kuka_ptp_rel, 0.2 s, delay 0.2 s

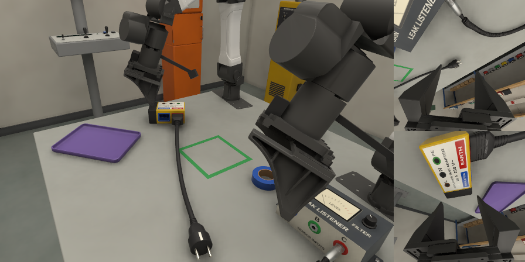R joints 13 5 108 50 101 34, 382 -237 929, 32 -13 -94, 38 92 0, 75. L joints 6 -17 121 47 89 -41, 347 295 975, 48 -6 -88, 66 69 31, 75. Camera 578 476 1232, -38 -78 -50, -91 42 2

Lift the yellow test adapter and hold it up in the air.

R: PTP_REL {A1 -0.16, A2 0.35, A3 0.00, A4 -0.01, A5 -0.15, A6 0.09}
